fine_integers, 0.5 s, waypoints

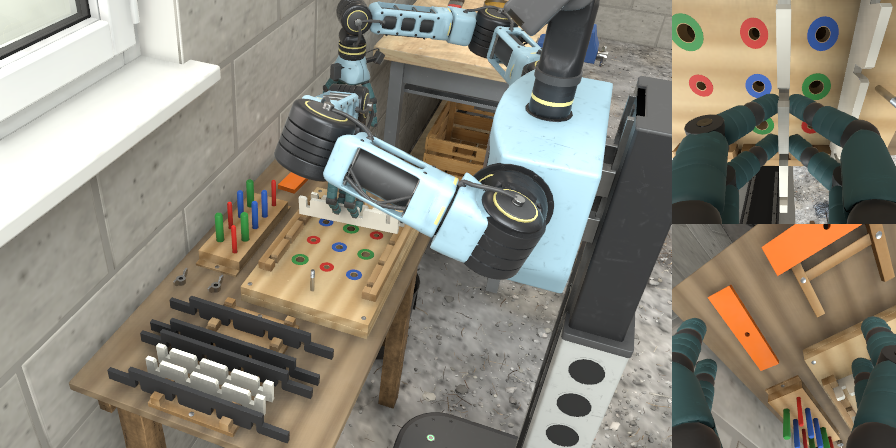R 483 -342 140, 0 0 -100, -87 50 0, 112, tips 19 -66 131, 19 66 131, -19 66 131, -19 -66 131. L 381 -71 78, -6 1 -100, 0 -100 -1, 2, tips 19 9 130, 19 -9 130, -19 -9 131, -19 9 130. Base. Camera 38 969 836, 27 -76 -59, -93 -36 4
48346,-34217,14005,15687,-27210,-41,11170,1858,-6590,13113,1857,6575,13119,-1857,6574,13120,-1857,-6575,13119,38075,-7092,7817,-31275,3,938,207,1854,882,13024,1857,-945,13045,-1857,-918,13076,-1857,914,13030,0,0,0

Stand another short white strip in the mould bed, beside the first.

48359,-34129,14028,15688,-27207,-41,11170,1858,-6583,13116,1857,6567,13123,-1857,6567,13123,-1857,-6567,13123,38113,-7469,6259,-31361,-5,893,0,1854,-419,12420,1857,1110,11901,-1857,1275,11847,-1857,-1066,11899,0,3,-1
